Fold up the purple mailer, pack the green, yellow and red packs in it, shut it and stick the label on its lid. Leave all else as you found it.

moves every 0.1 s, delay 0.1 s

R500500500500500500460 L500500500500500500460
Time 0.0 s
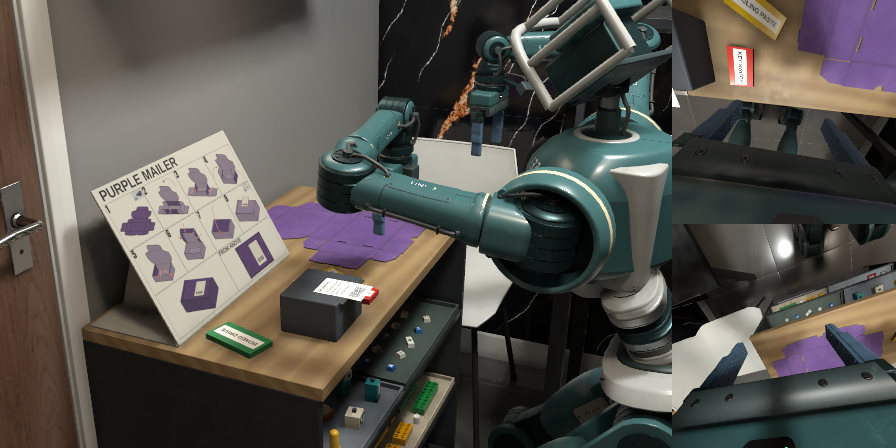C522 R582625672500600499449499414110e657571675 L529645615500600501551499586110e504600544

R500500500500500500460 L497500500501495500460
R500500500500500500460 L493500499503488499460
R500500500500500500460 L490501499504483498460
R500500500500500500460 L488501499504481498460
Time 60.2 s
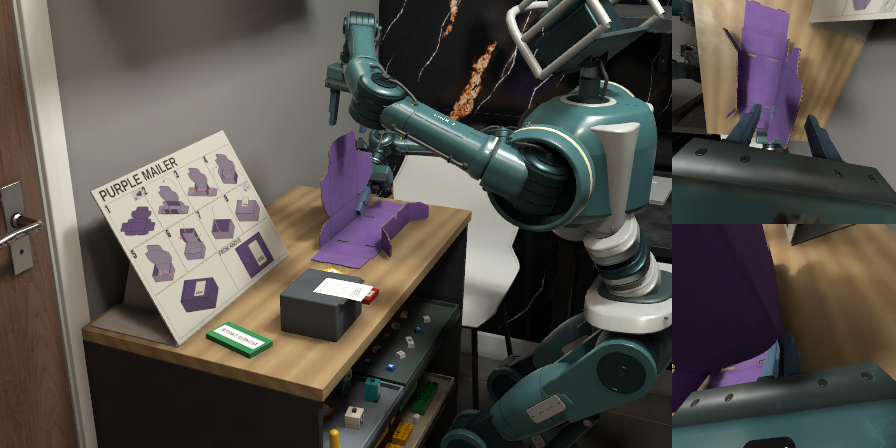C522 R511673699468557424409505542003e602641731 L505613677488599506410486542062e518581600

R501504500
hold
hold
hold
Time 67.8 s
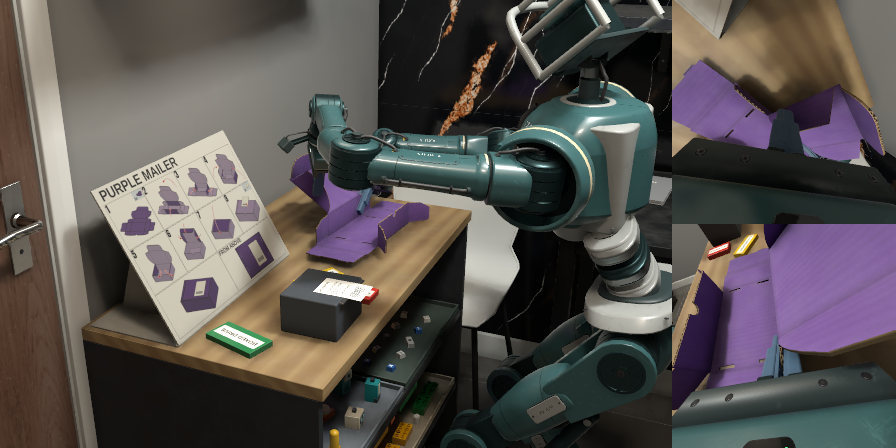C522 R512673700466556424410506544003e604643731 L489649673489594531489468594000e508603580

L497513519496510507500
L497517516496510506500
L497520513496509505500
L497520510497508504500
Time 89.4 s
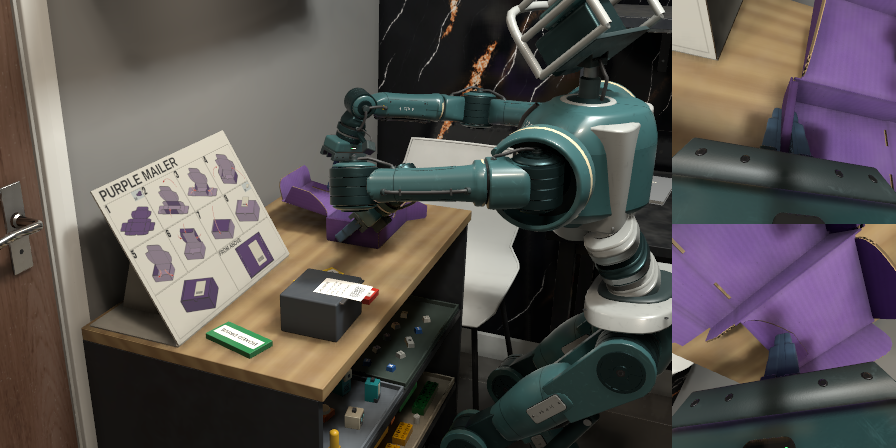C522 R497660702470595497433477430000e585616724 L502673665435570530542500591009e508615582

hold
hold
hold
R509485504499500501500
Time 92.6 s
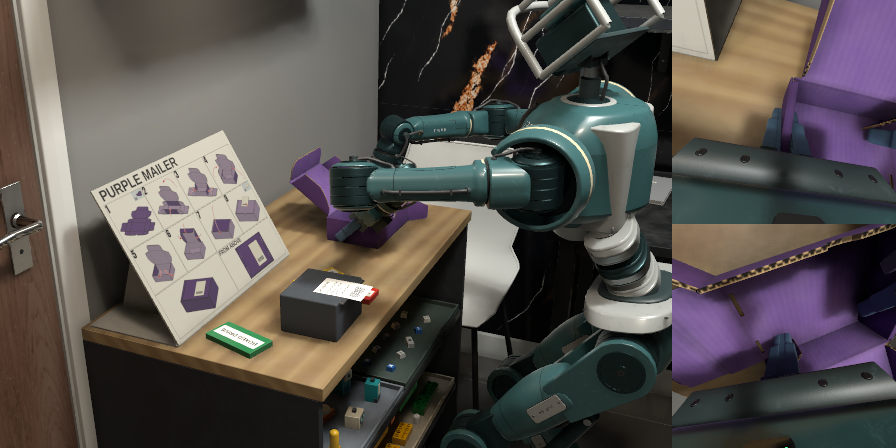C522 R517674693467594488457474414000e601626735 L502673665435570531543500590009e508615582

hold
R500501500
hold
R508497505500500501500
R522490514501501502500
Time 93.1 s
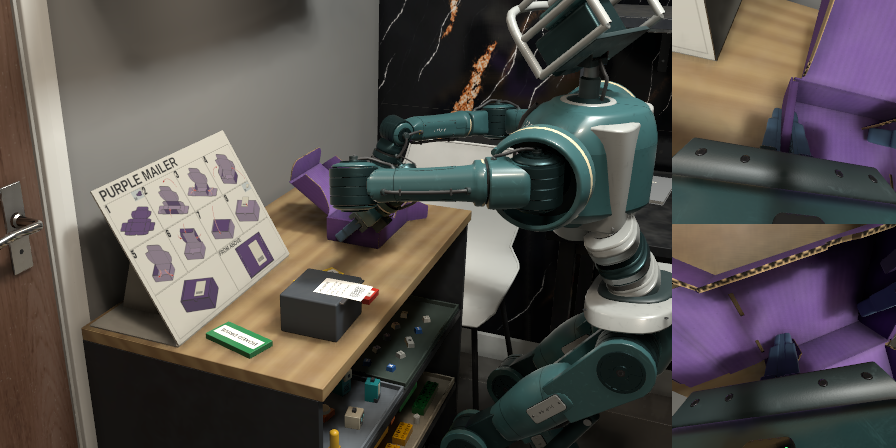C522 R517674693467594488457474414000e601626735 L502673665435570531543500590009e508615582

R533481518500500500500
R539474516497498494500
R543473509496497491500
R547478500496498492500
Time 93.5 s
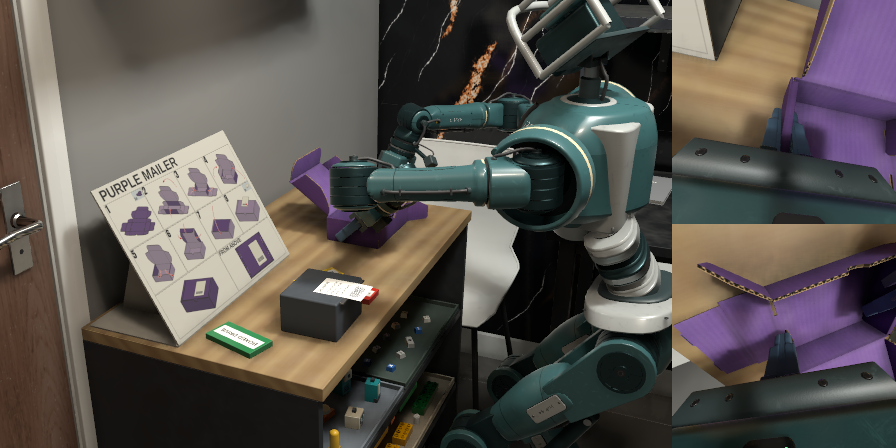C522 R529667700468594487457474414000e612622742 L502673665435570531543499590009e508615582

R546487486497498494500
R541497470498499496500
R532509464499499497500
R524522469499499497500
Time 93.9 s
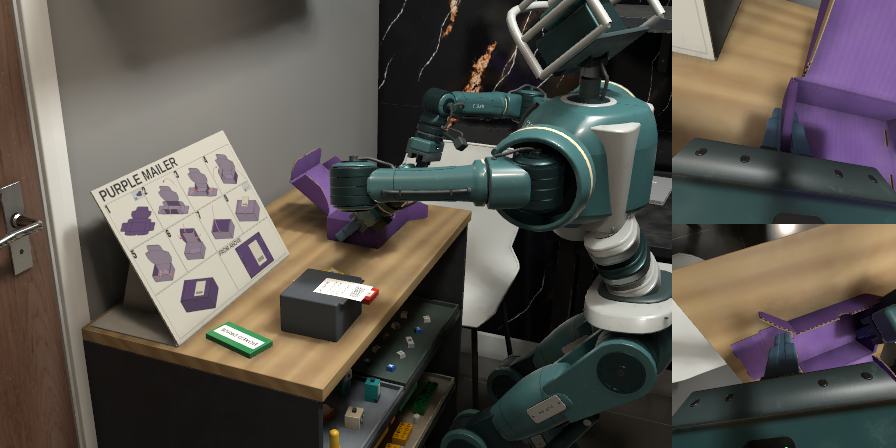C522 R546660696476596483457474414000e622620746 L502673665435570531543500590009e508615582

R515530483
R504531501
R495524514
R491512521
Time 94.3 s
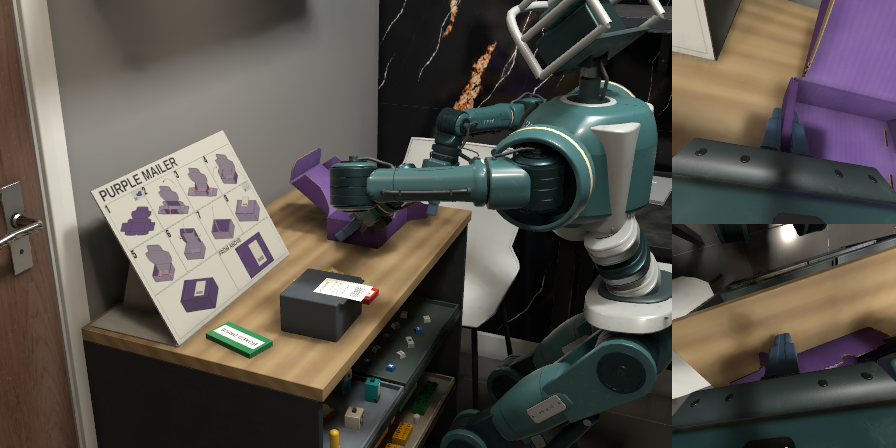C522 R555671687479596482457474413000e623625746 L502673665435570531543499590009e508615582

R489503524
R487500524499500499500
R484500521499499498500
R480500516498499496500
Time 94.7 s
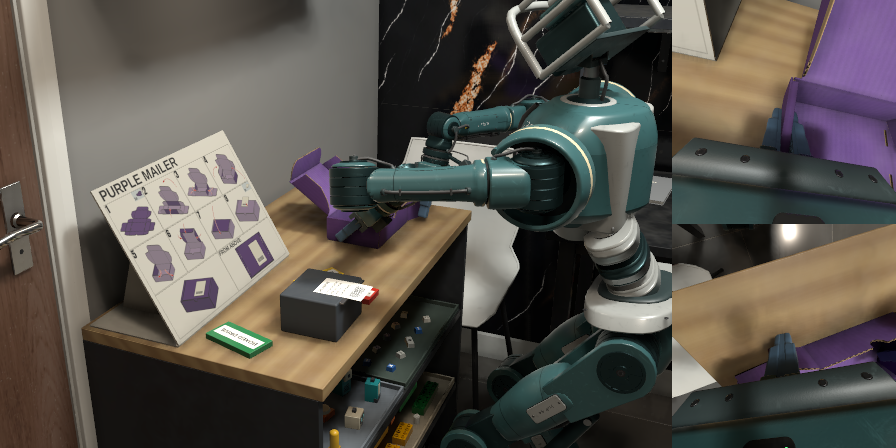C522 R551674695479596481457474414000e625625746 L502673665435570531543499590009e508615582

R476499509498499495500
R474499502498499495500
R474500494498498495500
R476500488498498495500
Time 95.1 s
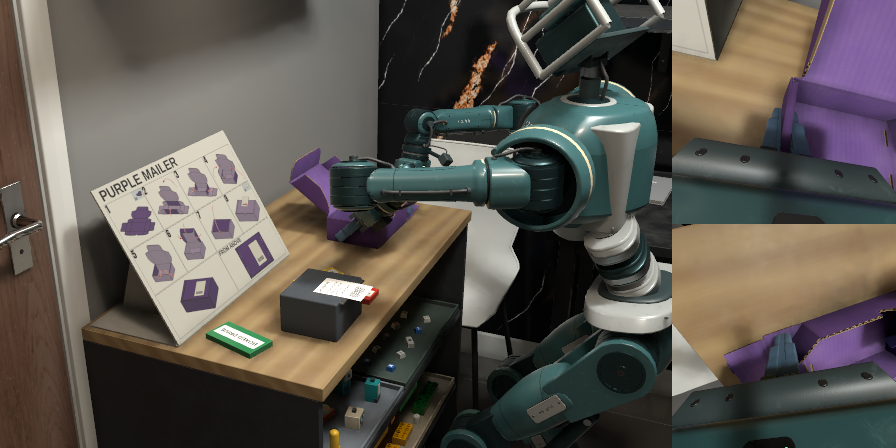C522 R541674701487597477457474414000e616625743 L502673665435570530542499591009e508615582

R480500483498499495500
R486500478497499494500
R492501475497498494500
R498501476497498495500
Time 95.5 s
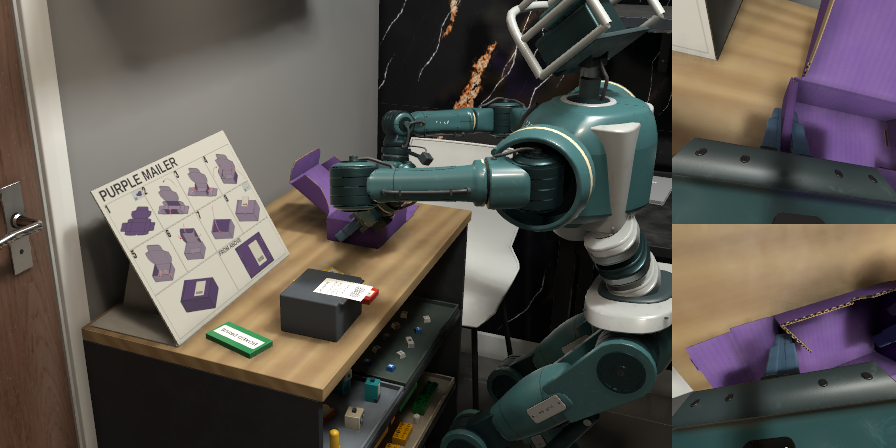C522 R532674694496596473457474414000e604626737 L502673665435570531542500591009e508615582

R501501482498499497500
R501501491
hold
hold
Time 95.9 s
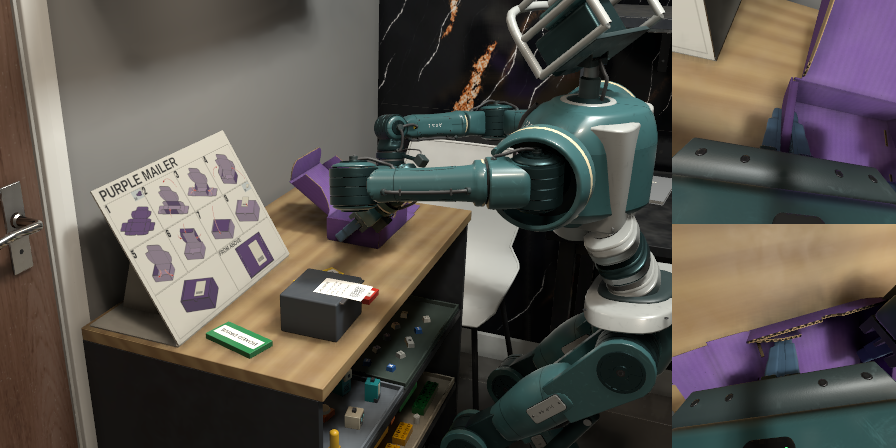C522 R532674686501596471457474413000e599626734 L502673665435570531543499590009e508615582

R499500517501500503500
R499500534503500505500
R505497543506500505500
R511494545509501504500
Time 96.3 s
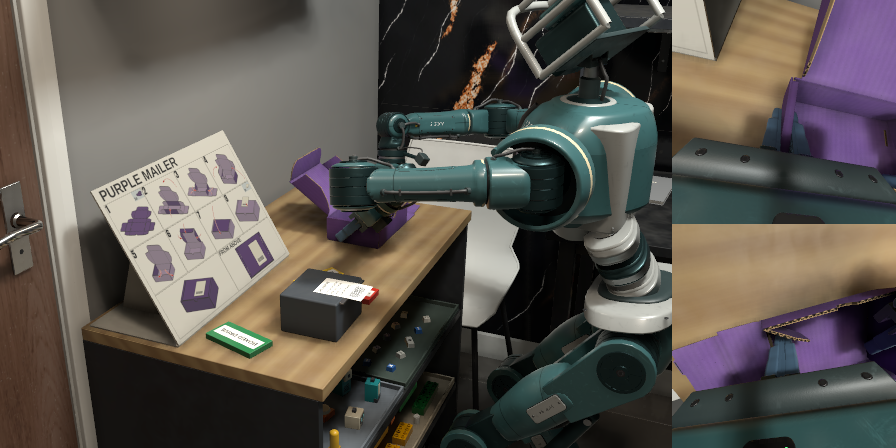C522 R532674691498596472458474413000e602626737 L502673665435570531543499590009e508615582

R513492546510501501500
R512492548511501498500
R513495547511500496500
R513498544511500496500
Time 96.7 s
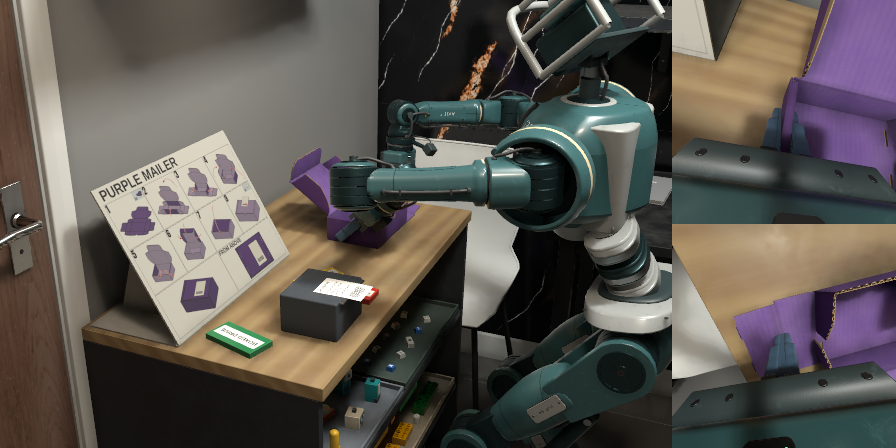C522 R536671710494599485458484411000e611621742 L502673665435570531543499590009e508615582

R511507534508500497500
R507515522505500497500
R503518511
R500516502
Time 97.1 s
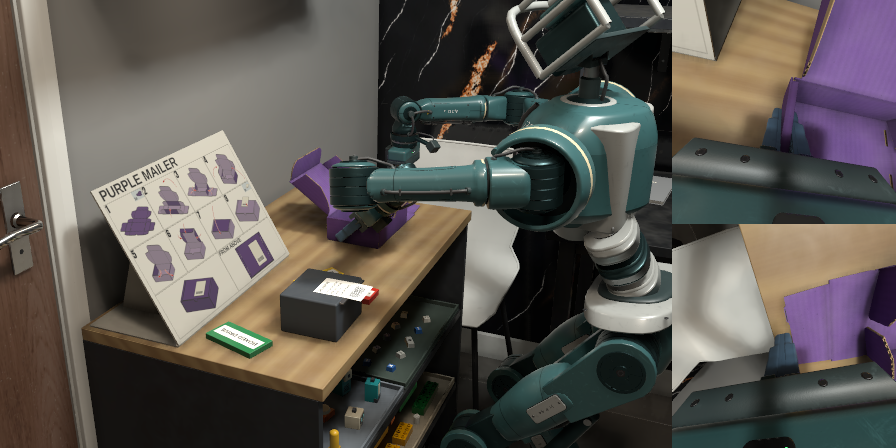C522 R542674728500600499458499409000e615620744 L502673665435570531543499590009e508615582

R499511499
hold
hold
R498503497e498497500
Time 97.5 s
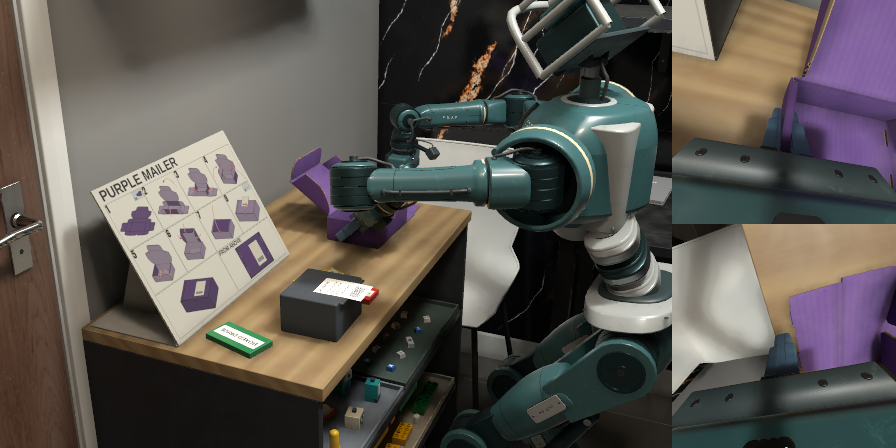C522 R542677728500600499458500409000e615621744 L502673665435569531543499590009e508615582

R496502495 Le500501501
R495502492500501501500
R495502492
R496502494500500500500
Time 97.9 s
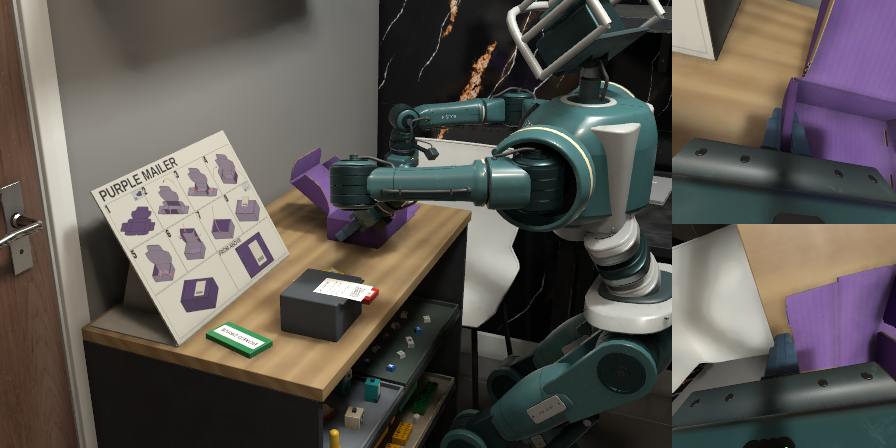C522 R541677728500600500457500409000e614620743 L502673665435570531543499590009e508614582

hold
hold
R498498497501500504500
R498495497502500508500
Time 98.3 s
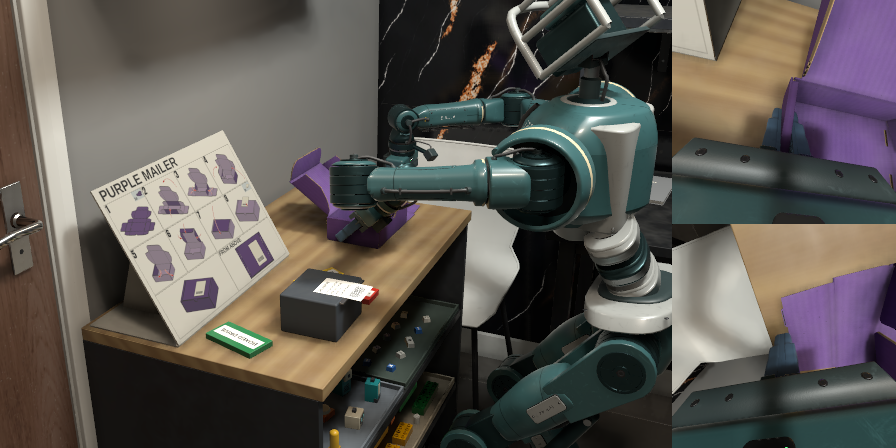C522 R541677727501600501457501410000e613620743 L502673665435570531543500590009e508614582

R498491497504500513500
R498488496506499516500
R497485494507499517500
R497484493505500517500
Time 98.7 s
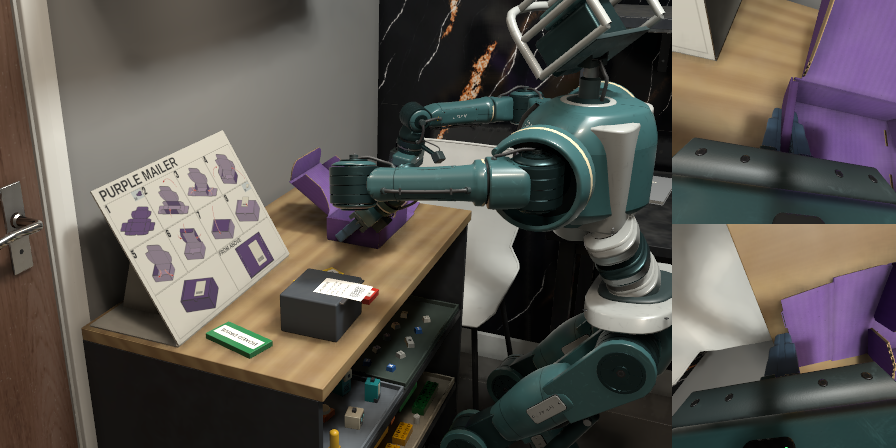C522 R540674726484598508457501410000e620620746 L502673665435570531543499590009e508614582

R496483491497500516500
R495482489489500514500
R493481486484500511500
R492481483482499509500
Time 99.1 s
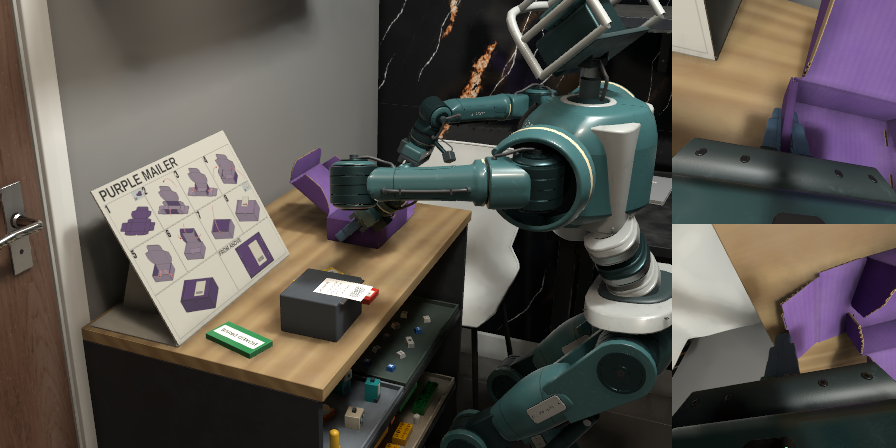C522 R540668725465593510457493410000e629619748 L502673665435570531543499590009e508614582

R491482481482499508500
R492485482482499508500
R497496492482500508500
R501508502483500508500
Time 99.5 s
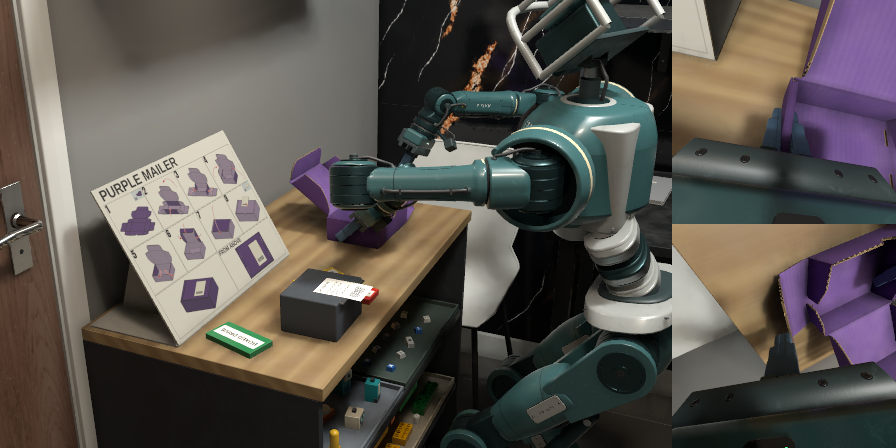C522 R536659717451586484460462416000e634620748 L502673665435570531543499590009e508614582

R501514503483500508500
R499512497483500508516
R496505493485500508500
R495498489487500506528
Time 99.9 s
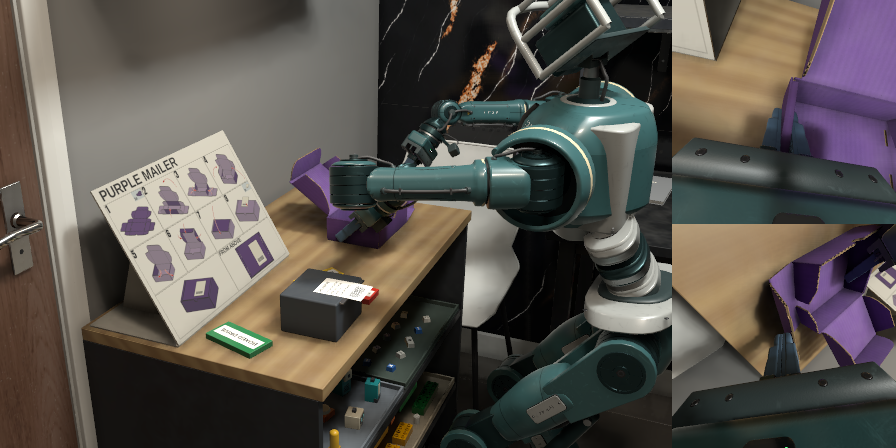C522 R536663718442573464466438429004e642625748 L502673665436570531543499590009e508614582

R494496487492500503500
R493498486497499501524
R492500484
R492503484500500500514
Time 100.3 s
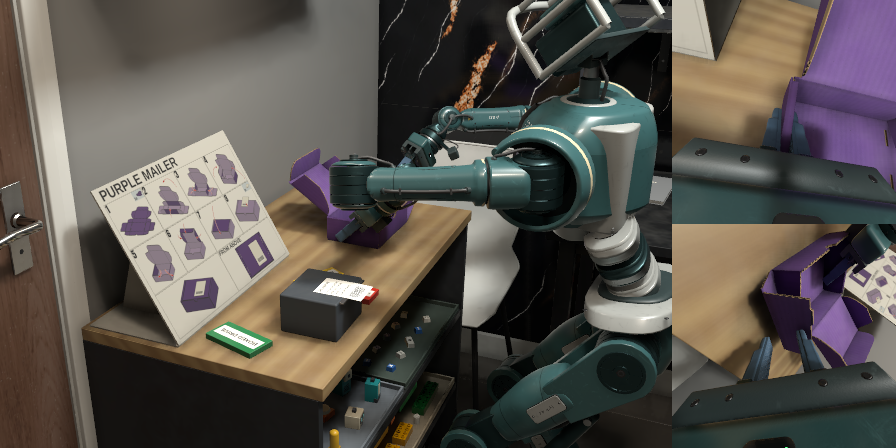C522 R534661713438564455470428438040e642627748 L502673665435570531543499590009e508614582

R492505484
R492506483
R491503483
R491500483501500500500
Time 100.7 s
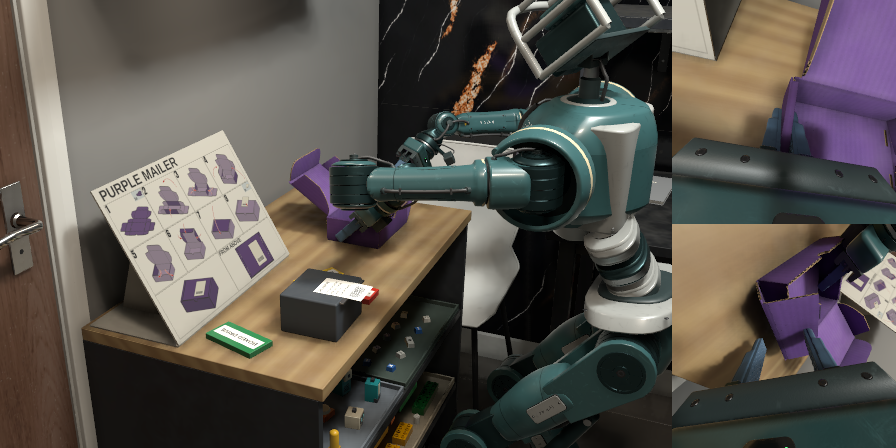C522 R531663705437564455470427438054e638629747 L502673665435570531543499590009e508614582

R491498483502500500500e485497499
R492499483503500499500
R493503490507501498500
R494506497512502497492
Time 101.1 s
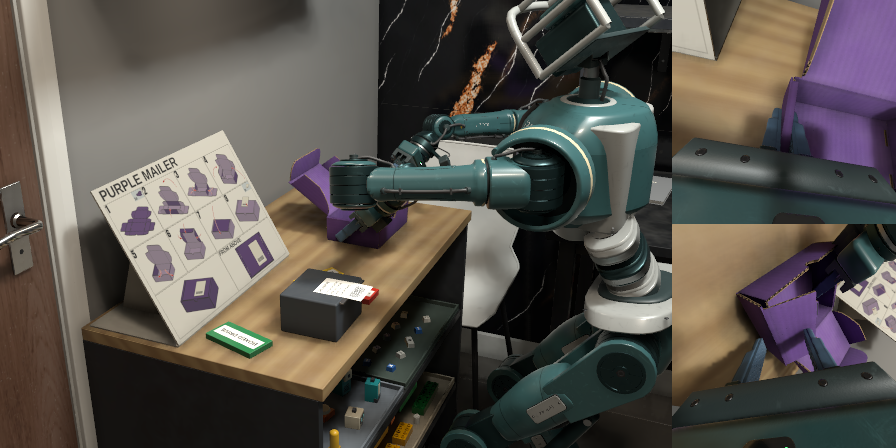C522 R527662698438565457470429436054e632628747 L502673665435570531543499590009e508614582

R493507501514503498500
R492508502515504499491
R491509502516505500500
R490510502516505501500
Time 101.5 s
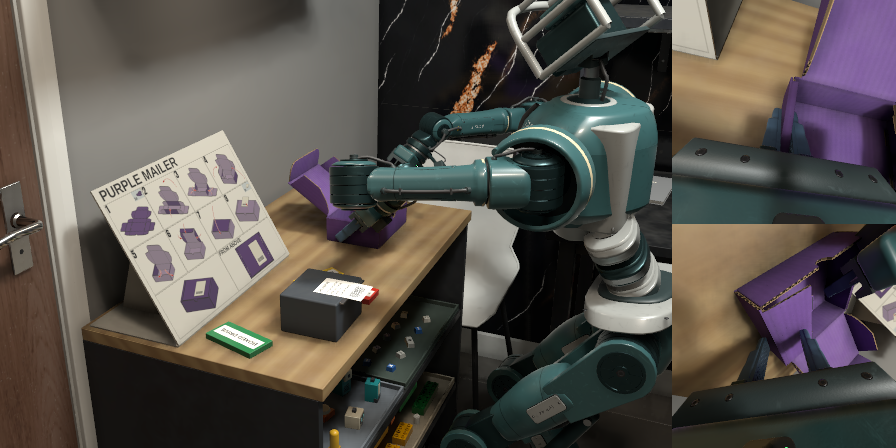C522 R525665697438574473465444425043e625627746 L502673665435570530542500591009e508614582

R491511502517504501500
R491511502518504501500
R491510503518504501500
R492509504516503501500
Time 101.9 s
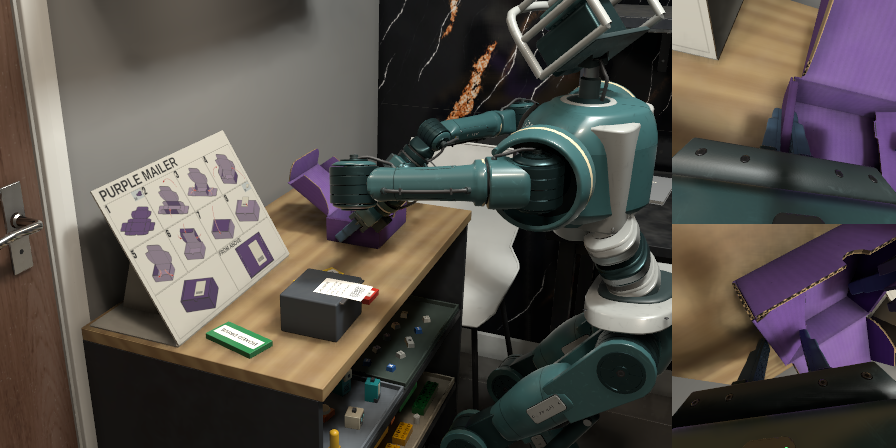C522 R521668698436577497460464416043e617627743 L502673665435570530542500591009e508614582

R494507504510501501500
hold
hold
hold
